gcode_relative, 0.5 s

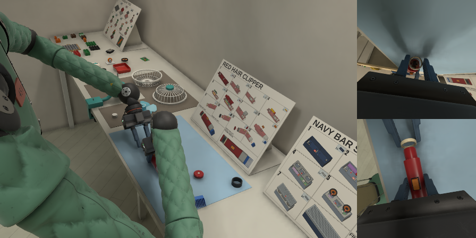R 532 149 22, -1 38 -93, 100 3 0, 37. L 529 250 20, 3 -71 -70, 100 3 0, 35. Camera 189 -717 785, 38 75 -54, 90 -43 3

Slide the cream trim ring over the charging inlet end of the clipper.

T1 G91 G1 X0.0 Y0.0 Z0.0 A0.0 B0.0 C0.0 S26.0
T2 G91 G1 X-1.2 Y-9.4 Z-1.0 A0.0 B0.0 C0.0 S25.7
